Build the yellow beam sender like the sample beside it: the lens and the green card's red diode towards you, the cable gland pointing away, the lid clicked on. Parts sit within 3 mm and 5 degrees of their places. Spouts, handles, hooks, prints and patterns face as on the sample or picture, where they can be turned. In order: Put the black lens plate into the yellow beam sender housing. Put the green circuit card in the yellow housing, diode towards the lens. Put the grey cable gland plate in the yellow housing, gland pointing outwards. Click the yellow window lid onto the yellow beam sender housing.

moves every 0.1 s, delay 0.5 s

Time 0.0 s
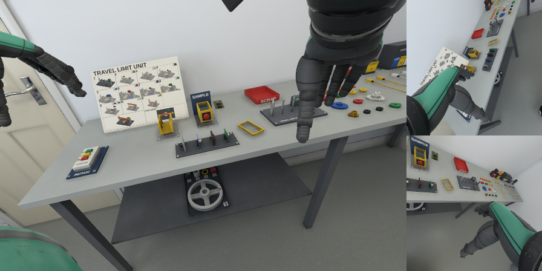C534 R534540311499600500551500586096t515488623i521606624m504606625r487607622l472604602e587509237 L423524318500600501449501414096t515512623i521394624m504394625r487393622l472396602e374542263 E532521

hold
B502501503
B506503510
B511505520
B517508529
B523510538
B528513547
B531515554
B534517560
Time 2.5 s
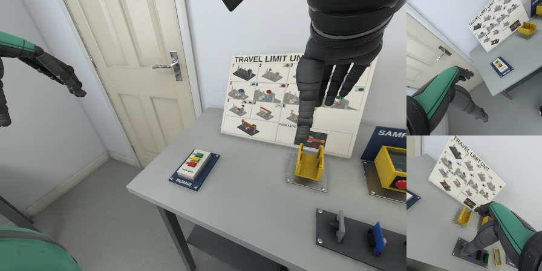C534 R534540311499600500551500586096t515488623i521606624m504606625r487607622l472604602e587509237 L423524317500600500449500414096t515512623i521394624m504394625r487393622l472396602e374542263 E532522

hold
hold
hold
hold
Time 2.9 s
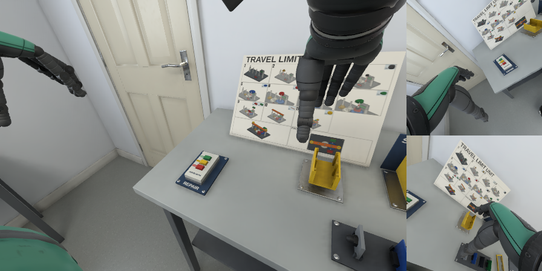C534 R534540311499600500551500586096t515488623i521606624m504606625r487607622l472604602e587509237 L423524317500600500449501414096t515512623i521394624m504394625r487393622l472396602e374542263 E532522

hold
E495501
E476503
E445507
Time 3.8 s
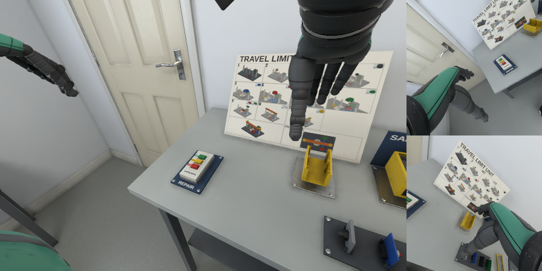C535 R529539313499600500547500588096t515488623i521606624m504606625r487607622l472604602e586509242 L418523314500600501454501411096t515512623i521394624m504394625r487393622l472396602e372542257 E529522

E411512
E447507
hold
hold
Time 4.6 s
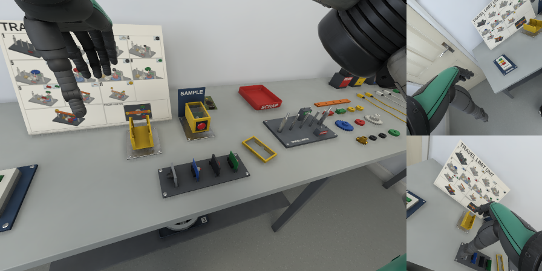C542 R454537308499600500466500594096t515488623i521606624m504606625r487607622l472604602e545506303 L378521227500600500534501406096t515512623i521394624m504394625r487393622l472396602e390540155 E480528

hold
Rr500498500
Ri501500500m501500500r500475500l501490505
Ri502500500m502500500r501445484l504460505
Ri502500500r502441459l507438483
Rr502462446l506448457
Rr502487462l503475456
Rl500497473
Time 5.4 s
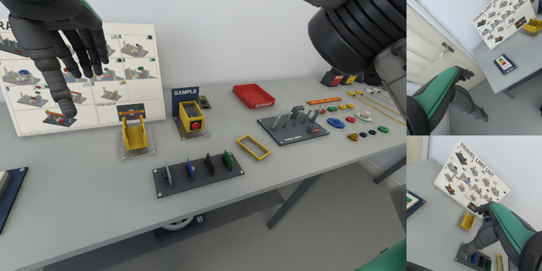C542 R452537308499600500465500594096t515488623i521606624m504606625r487605622l472604602e543506304 L378521225500600500536501407096t515512623i521394624m504394625r487393622l472396602e391540153 E479528

Rr500500496l500500493
Rr500500498l501500498
R500501498498500501500l501500498
R498504495495501503500l501500498e504501501
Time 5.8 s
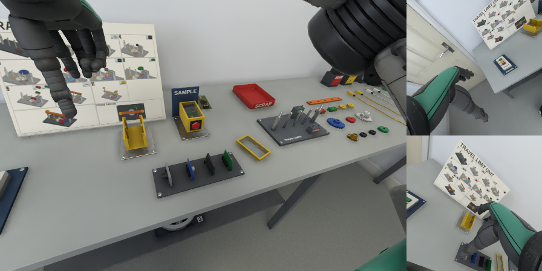C542 R452537308499600500465500594096t515488623i523606624m506606625r489540575l479538577e543506304 L378521225500600500536501407096t515512623i521394624m504394625r487393622l472396602e391540153 E479528

R496508491490502507500e506503502
R494511486485503510500l500501499e509505503
R493513480479505513500e513507504
R492512474472508515500e517507504
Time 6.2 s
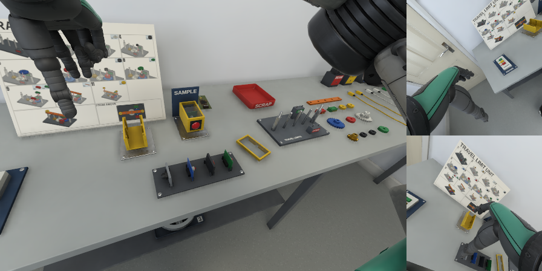C542 R452537308499600499465500594096t515488623i523606624m506606625r490540567l479538562e543506304 L378521225500600500536501407096t515512623i521394624m504394625r487393622l472396602e391540153 E479528

R491508470466511517500e520508504
R491503467460515518500e522511504
R491495467454519519500e525512503
R491486471448523518500e527514504
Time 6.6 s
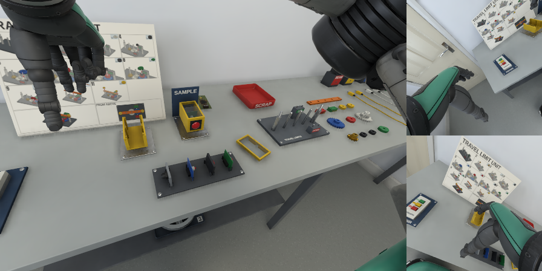C542 R450541302488598482467513594096t515488623i523606624m506606625r490540566l479539560e546508305 L378521225500600500536501407096t515512623i521394624m504394625r487393622l472396602e391539153 E479528

R492476478443527516500e528514502
R495469489438530513500e529515500
R497465504433532511500e530517499
R500465521430534509500e530514496
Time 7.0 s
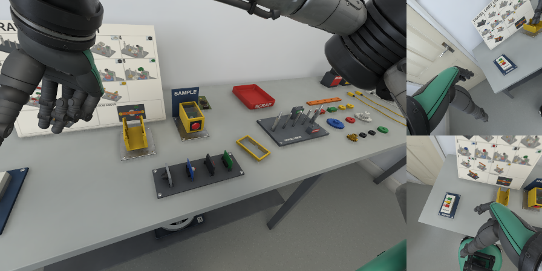C542 R445543287458569441476554581096t515488623i523606624m506606625r490540566l479539559e553511307 L378521225500600500536501407096t515512623i521394624m504394625r487393622l472396602e391539153 E479528

R505472537428534506500e530516495
R511480549427534505500e530516493
R517496558427534505500e529517492
R523509562430533505500
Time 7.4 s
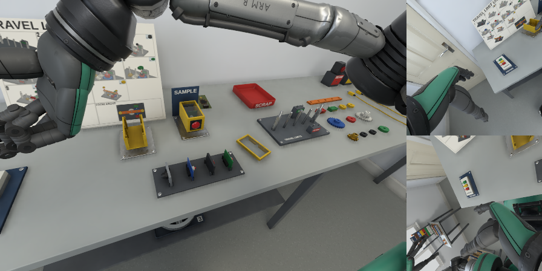C542 R440529279422498438481596520096t515488623i523606624m506606625r490540566l479539559e565517307 L378521225500600501536501407096t515512623i521394624m504394625r487393622l472396602e391540153 E479528

R529523560433531504500
R533532554437530504500
R535539545443529504500
R536542535450527504500
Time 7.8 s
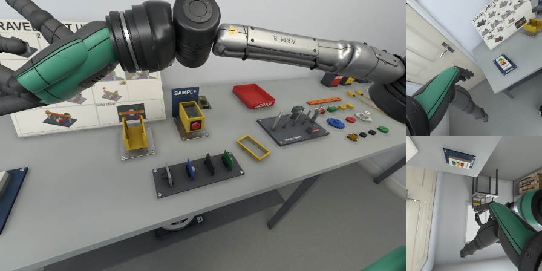C542 R442517300409460513461568438096t515488623i523606624m506606625r490540566l479539559e577523305 L378521225500600500536501407096t515512623i521394624m504394625r487393622l472396602e391540153 E479528

R535542526457525503500e515508490
R531538517464522502500e513502491
R526532511471518502500e511502492
R520525505478514502500e508502494
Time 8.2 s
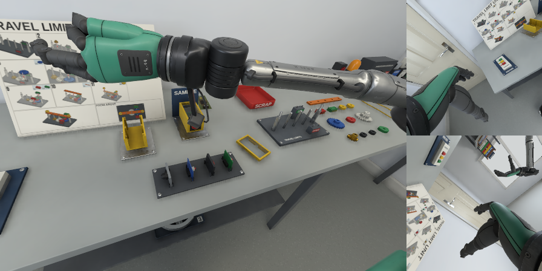C542 R456530327433502574426493433096t515488623i523606624m506606625r490540566l479539559e589529301 L378521225500600500536501407096t515512623i521394624m504394625r487393622l472396602e391540153 E479528

R514517502486509501500
R507508501493505500500
hold
hold
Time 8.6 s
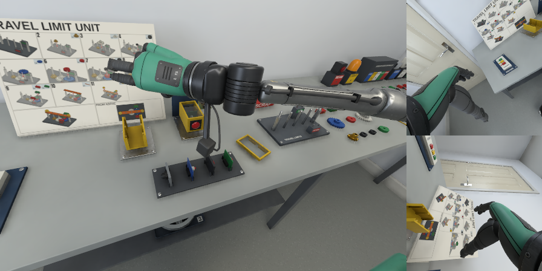C542 R471549337459548578411460478096t515488623i523606624m506606625r490540566l479539559e596532296 L378521225500600500536501407096t515512623i521394624m504394625r487393622l472396602e391540153 E479528

hold
hold
hold
R507502497496497496500t500502501i500495501m500498500
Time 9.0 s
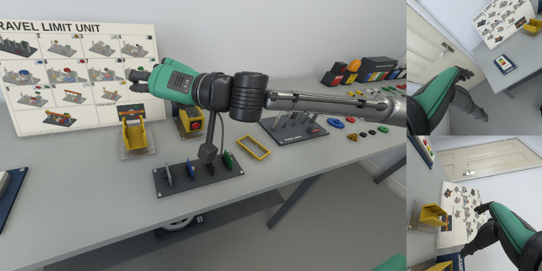C542 R477556338468562572410457497096t515488623i523606624m506606625r490540566l479539559e598533294 L378521225500600500536501407096t515512623i521394624m504394625r487393622l472396602e391540153 E479528

R514505494492494492500t500507501i500489501m500492500
R519506492489493490500t500511501i501486501m500488500
R521506491487492489500t500512501i501488500m500488500
R521506490486492489500t500512500i500489500m500488500
R521506490486492489500t500512500i500489500m500488500
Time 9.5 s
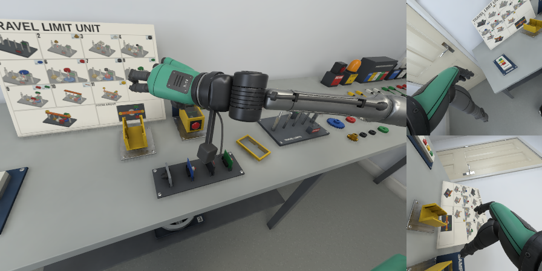C542 R477556338468562571410458496096t515488623i523605624m506606625r490540566l479539559e598533294 L378521225500600500536501407096t515512623i521394624m504394625r487393622l472396602e391540153 E479528

R521507490486491488500t500512500i500488500m500488500
R520507490486491488500t500512500i500489500m500488500
R520507490486491489500t500511500i500495500m500488500
R520507490486492489500t500510500i500494500m500495500
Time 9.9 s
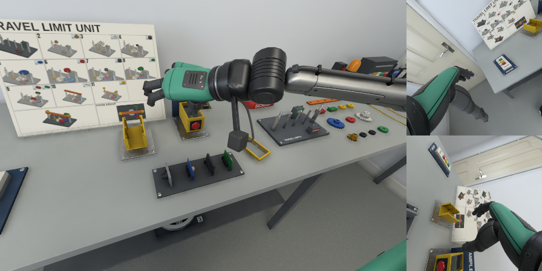C542 R485559334471577556405470492076t515500625i524589626m506593625r490540566l479539559e603528289 L378521225500600500536501407096t515512623i521394624m504394625r487393622l472396602e391540153 E479528

R520507490486492489500t500503500m500495500
R520508490487491488500t500503500
R520511490487491488500t500503499i500498499m500497499
R519516491487492489500t500510498i499495499m500494499r500501498l500500498
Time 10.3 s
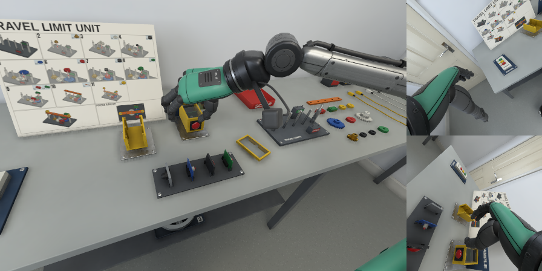C542 R495563329480591536403484484047t515515625i524575626m506578625r490540566l479539559e605527287 L378521225500600500536501407096t515512623i521394624m504394625r487393622l472396602e391540153 E479528

R516527493489494491500t500501500i500499500m500499500r500501500l500499500
R511536495493496493500t500505500i500498500m500498500r500500499l500500499e496504505
R506535497496498496500t500496501i500503501m501503501r500500501l500500501e499504502
R502526499
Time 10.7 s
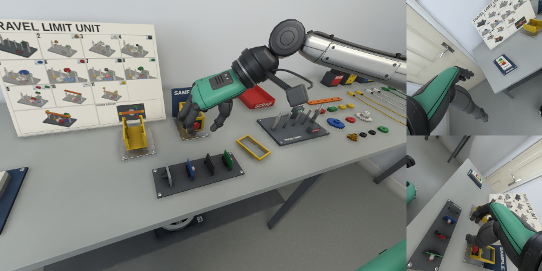C542 R504567324492598516404496473035t515521625i524571626m506572625r490540566l479539559e604527288 L378521225500600500536501407096t515512623i521394624m504394625r487393622l472396602e391540153 E479528

R500514500i500502500r500500501
hold
hold
hold
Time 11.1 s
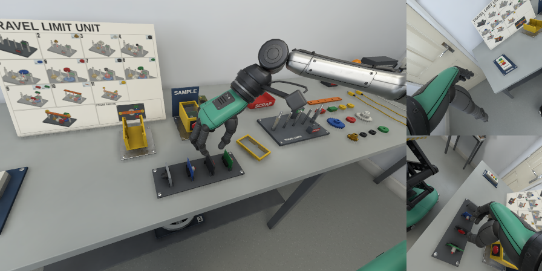C542 R510579320503600502406504465027t515527624i524568625m506569625r490541565l479539559e602528290 L378521225500600500536501407096t515512623i521394624m504394625r487393622l472396602e391539153 E479528

hold
R500505500t500503500i500498500m500496500
R501511501t500505500i500496500m500494500
R501515501t500505500i500496500
R500515501t500505500i500496500m500494500
R500513500t500504500i500496500m500494500
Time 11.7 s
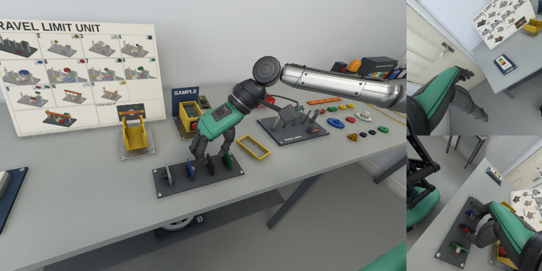C542 R511584321504600501406504465033t515523624i524570625m507571626r490540566l478539559e602530290 L378521225500600500536501407096t515512623i521394624m504394625r487393622l472396602e391540153 E479528

R500509499t500504500i500496500m500494500
R500504499t500504500i500496500m500494499
Rt500504500i500496500m500494499
Rt499500500i500495500m500499500
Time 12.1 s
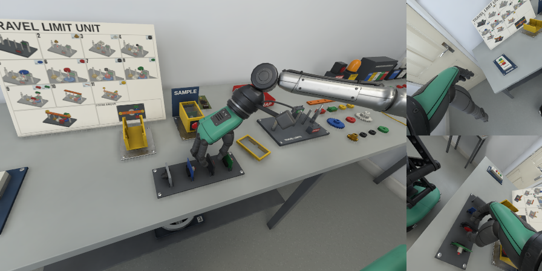C542 R511588321504600501406504465024t515527624i524567625m507566626r490540566l478539559e602531291 L378521225500600500536501407096t515512623i521394624m504394625r487393622l472396602e391540153 E479528

Ri500495500
Ri500495500
R500499500t500503499i500499500m499498499
R500496500t501508498i499498499m499496498r500500499l501500499
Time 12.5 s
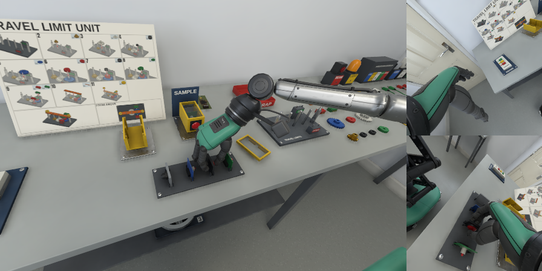C542 R511593321504600501406504465014t515532624i524562625m507559626r490540566l478539559e602532291 L378521225500600500536501407096t515512623i521394624m504394625r487393622l472396602e391540153 E479528

R501491500t501512497i499496498m499494498r500500497l501500497
R501484500t501513496i499495497m500493497
R499477500500501500500t501512497i499494498r500500497l501500497
R493468502500506500500r500500497l501500497e499490500
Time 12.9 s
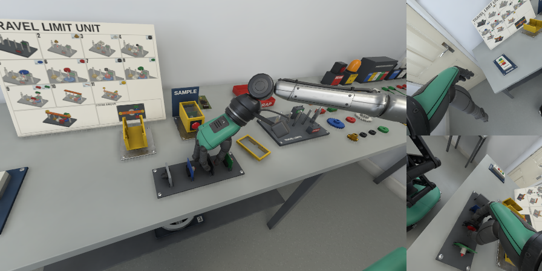C542 R511593321504600501406504465013t515531625i524558626m507559626r490540566l478539559e602532291 L378521225500600500536501407096t515512623i521394624m504394625r487393622l472396602e391540153 E479528

R485463504500513500500e496485502
R476471505500521500500r500500497l500500498e492485505
R469484506500527499500e488486508
R466493507500530499500r500501497l500501498e485485510
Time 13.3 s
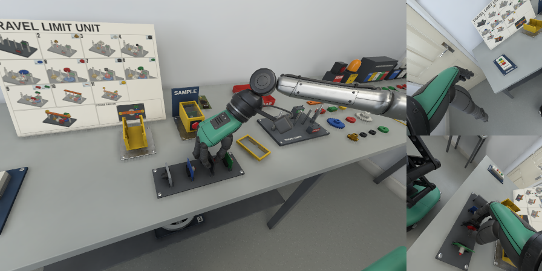C542 R511589321503600501406504465010t515533624i524558625m506558626r490540564l479539557e602532291 L378521225500600500536501407096t515512623i521394624m504394625r487393622l472396602e391540153 E479528

R465497508500531500500e479483512
R465498508501531500500
R466499507501531500500r499501498l500501499
R466499507501531500500
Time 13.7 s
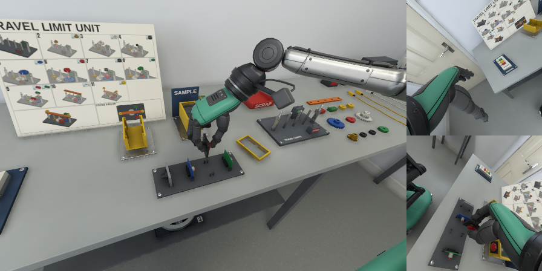C542 R505576322504600500401504483010t515533624i524558625m507558625r491540560l479539554e600526292 L378521225500600500536501407096t515512623i521394624m504394625r487393622l472396602e391540153 E479528

R465499507501531500500
R465499508500532500500r500501499l500501499e455476510
R466499508500532500500
R466499508501531500500
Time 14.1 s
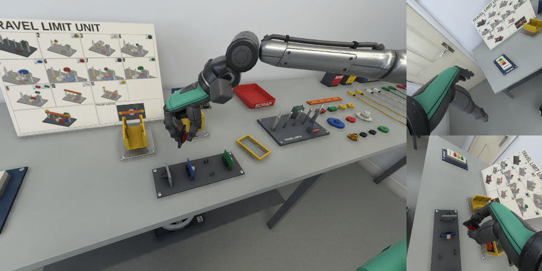C542 R490573325505600498404505528010t515533624i524558625m507558625r491541558l479540552e591519297 L378521225500600500536501407096t515512623i521394624m504394625r487393622l472396602e391540153 E479528

R467501507501530500500
R474505506501524500500
R482508504501516500500e468497500
R492506502500508500500
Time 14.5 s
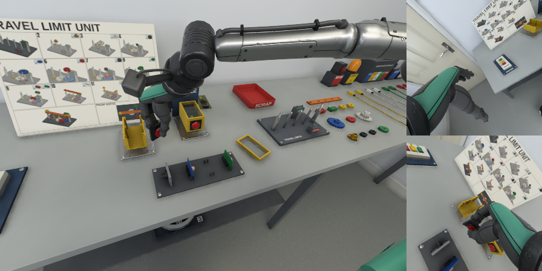C542 R475573328504600496427506568010t515533624i524558625m507558625r490542556l479541551e574510302 L378521225499600500536501407096t515512623i521394624m504394625r487393622l472396602e391540153 E479528

R498502500
hold
hold
R501503500501497501500
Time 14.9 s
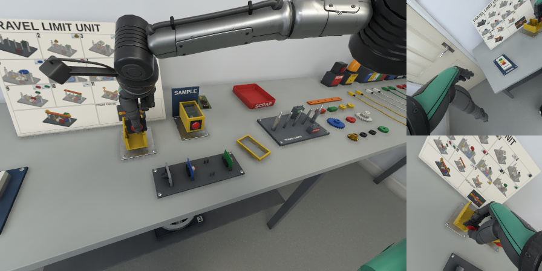C542 R461574331502600495461505592010t515533624i524558625m507558625r490542556l478542551e554505304 L378521225500600500536501407096t515512623i521394624m504394625r487393622l472396602e391540153 E479528

R502506500502496501500
R502508500501497501500
R501508500
R500511500
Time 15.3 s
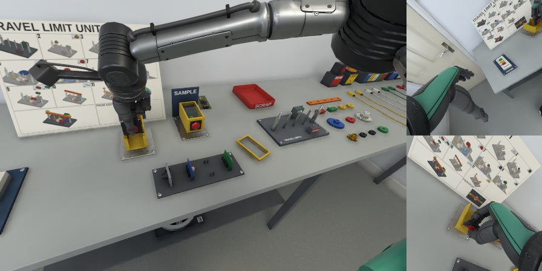C542 R459575332502600495468506595010t515533624i524558625m507558625r490542556l478542551e549505304 L378521225500600500536501407096t515512623i521394624m504394625r487393622l472396602e391540153 E479528

R500515500
R500517500
R501517500e496505502
R501513499e495503501
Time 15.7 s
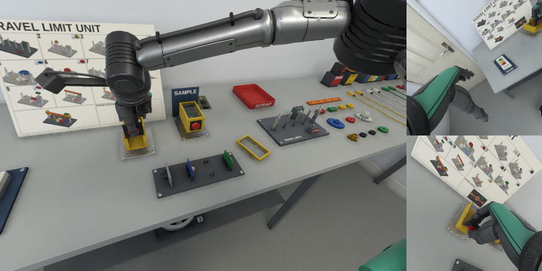C542 R459578332501600496464504593010t515533624i524558625m507558625r490542556l478542551e551506304 L378521225500600500536501407096t515512623i521394624m504394625r487393622l472396602e391540153 E479528

R500508499
R500504500
hold
hold
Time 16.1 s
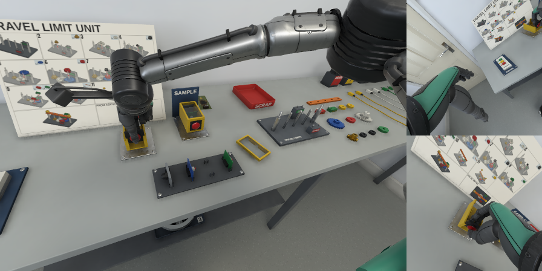C542 R459584332501600496464504593010t515533624i524558625m507558625r490542556l478542551e550509305 L378521225500600500536501407096t515512623i521394624m504394625r487393622l472396602e391540153 E479528

hold
R500500500t500506498i500497499m500497499
Rt500501500i500501500m500500501
R500499500t500499500m500501500
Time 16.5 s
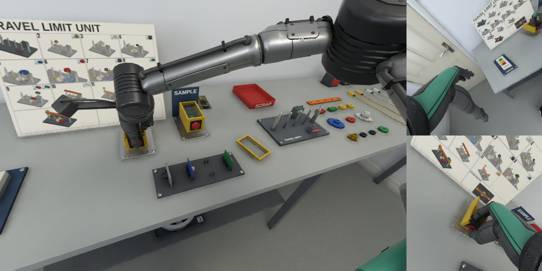C542 R459588332500600496464504593010t515533624i524558625m507558625r490542556l478542551e549510306 L378521225500600501536501407096t515512623i521394624m504394625r487393622l472396602e391540153 E479528

R501497500t500499500i500502500m500502500
R501489500t500498500i500502500m500502499
R501478500500499500500t500497500i500503500m500503500
R508469499500494500500t500495500i500506500m500507500r500500503l500499503
R518466498500487500500t500497500r500499504e531488493
R531478496500478499500r500498507l501498506
R540492495500472499500m499501500l500499503
R544500495499469500500r500500504
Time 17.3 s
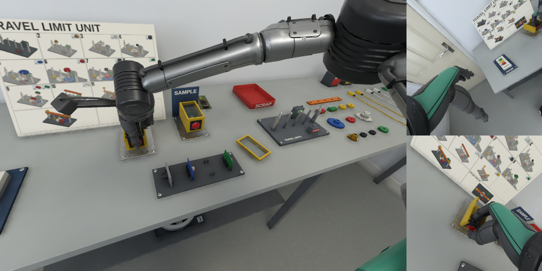C542 R459586332500600496464504593014t515531625i524560626m507560626r490542556l478542551e549509305 L378521225500600500536501407096t515512623i521394624m504394625r487393622l472396602e391540153 E479528

R544501495499468500500r500500502l500500502
R544501494499468499500r500500502
R544501494500467499500r500500502
R544501494499467500500l500500502
